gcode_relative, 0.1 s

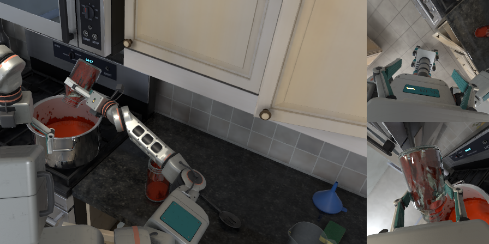R 833 -124 1263, 80 59 2, 46 -60 -66, 95. L 343 11 1368, 0 0 -100, 0 -100 0, 144. Camera -500 -203 2115, 77 -20 -60, -18 -98 10

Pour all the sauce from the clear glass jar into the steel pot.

T1 G91 G1 X4.0 Y-3.6 Z-1.2 A3.4 B3.1 C-0.1 S75.1
